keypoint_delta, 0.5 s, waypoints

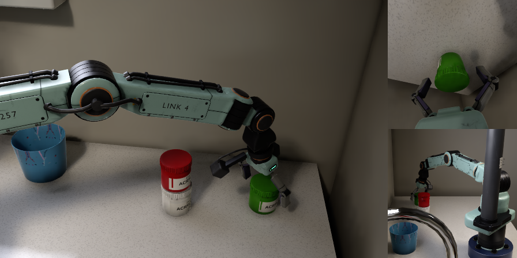R 154 538 613, 21 96 17, -62 0 79, 92. Camera 1487, 1 54 84, 100 -2 0

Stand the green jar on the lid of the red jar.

R500500500473501534527501466
